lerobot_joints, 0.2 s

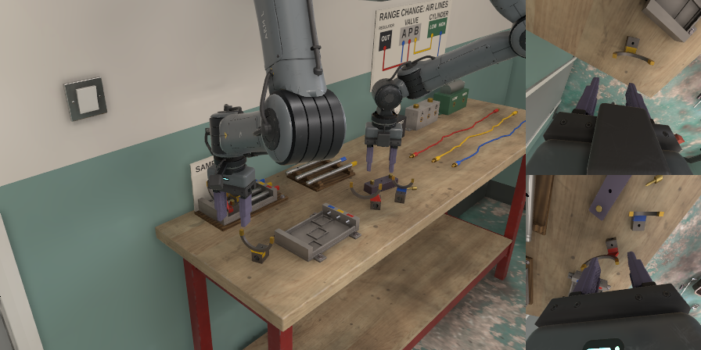R joints -43 22 -4 111 -29 -63 -82, 142 -276 126, 0 0 -100, -81 -59 0, 50. L joints -34 14 -12 111 -18 -75 -33, 202 205 143, 0 0 -100, -93 -36 0, 50. Torso joints 772. Base. Camera -520 762 692, 67 -60 -44, -68 -73 -3
{"right_j1.pos": -43.0, "right_j2.pos": 21.7, "right_j3.pos": -4.0, "right_j4.pos": 111.4, "right_j5.pos": -28.9, "right_j6.pos": -62.8, "right_j7.pos": -81.6, "right_grip.pos": 53, "left_j1.pos": -33.5, "left_j2.pos": 14.5, "left_j3.pos": -12.4, "left_j4.pos": 111.3, "left_j5.pos": -18.4, "left_j6.pos": -74.6, "left_j7.pos": -32.9, "left_grip.pos": 54, "t1.pos": 771.6, "forward.pos": 0.0, "left.pos": 0.0, "turn_left.pos": 0.0}

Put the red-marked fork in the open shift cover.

{"right_j1.pos": -43.2, "right_j2.pos": 21.8, "right_j3.pos": -4.1, "right_j4.pos": 111.4, "right_j5.pos": -28.7, "right_j6.pos": -62.7, "right_j7.pos": -81.7, "right_grip.pos": 53, "left_j1.pos": -33.7, "left_j2.pos": 14.6, "left_j3.pos": -12.5, "left_j4.pos": 111.4, "left_j5.pos": -18.3, "left_j6.pos": -74.5, "left_j7.pos": -32.9, "left_grip.pos": 54, "t1.pos": 771.6, "forward.pos": 9.8, "left.pos": 2.3, "turn_left.pos": 0.0}
